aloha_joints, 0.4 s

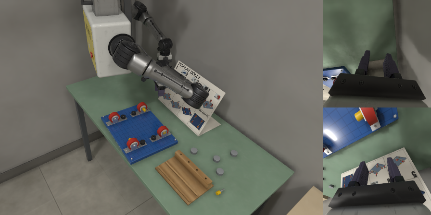R joints 60 31 -98 133 55 -91 -73, 276 -76 162, 0 0 -100, 5 100 0, 49. L joints 80 46 -113 115 70 -67 -26, 419 210 149, 0 0 -100, 98 -17 0, 36. Torso joints 482. Base. Camera -208 -1216 1052, 31 71 -63, 93 -36 6
[1.404, 0.811, -1.971, 2.014, 1.221, -1.161, -0.446, 0.38, 1.045, 0.537, -1.714, 2.321, 0.962, -1.586, -1.282, 0.52, 0.482, 0.000, 0.000, 0.000]

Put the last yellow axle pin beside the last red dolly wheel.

[1.405, 0.811, -1.971, 2.014, 1.221, -1.161, -0.446, 0.38, 0.909, 0.819, -1.588, 2.387, 0.896, -1.557, -0.760, 0.33, 0.482, 0.000, 0.000, 0.000]
